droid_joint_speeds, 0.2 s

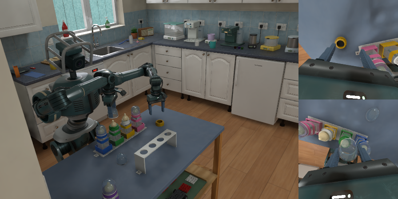R joints 116 11 -87 108 -64 89 67, 305 35 219, 0 1 -100, 52 -86 -1, 54. L joints 102 73 -95 117 96 -95 -162, 383 328 123, -1 0 -100, -44 -90 0, 76. Torso joints 373. Base. Camera 1288 -745 867, -61 67 -42, 76 65 -6

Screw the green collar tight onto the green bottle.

[-0.08, -0.16, 0.06, 0.14, -0.09, -0.05, -0.33, 0.54, -0.28, 0.35, -0.13, 0.01, -0.30, 0.27, 0.32, 0.31, 0.000, 0.000, 0.000, 0.00]
